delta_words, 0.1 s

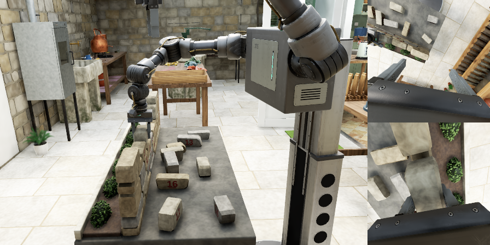R -210 503 1319, 0 100 -3, -100 0 0, 56. L -89 31 919, 0 100 0, 19 0 -98, 110. Base. Camera 702, -1 32 95, 100 3 0

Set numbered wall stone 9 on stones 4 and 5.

R right 1 down 8 near 8 tipaway 0 close 12 L right 1 tipaway 0 B500500500
